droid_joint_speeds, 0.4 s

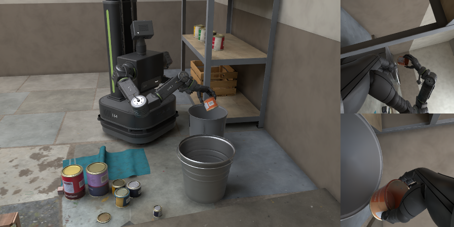R joints 66 29 -61 114 37 -70 -7, 560 -13 362, 65 -15 -75, 33 94 10, 62, tips 15 4 104, 18 79 105, 3 80 105, -11 75 102, -23 72 92. L joints -58 20 31 134 147 -55 8, 242 230 323, 12 -89 44, -98 -3 21, 81, tips 13 10 103, 18 -89 104, 3 -89 105, -11 -90 102, -24 -88 86. Torso joints 25. Camera 1400 -1494 1047, -55 73 -41, 80 60 0

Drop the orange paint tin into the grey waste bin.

[-0.27, -0.13, -0.12, -0.01, -0.05, 0.18, 0.07, 0.42, 0.000, 0.000, 0.000, 0.000, 0.000, 0.000, 0.000, 0.000, 0.000, 0.000, 0.000, 0.000, 0.000, 0.000, 0.000, 0.00, 0.00, 0.00, 0.00, 0.00, 0.00, 0.00, 0.00, 0.000, 0.000, 0.000, 0.000, 0.000, 0.000, 0.000, 0.000, 0.000, 0.000, 0.000, 0.000, 0.000, 0.000, 0.000, 0.000]
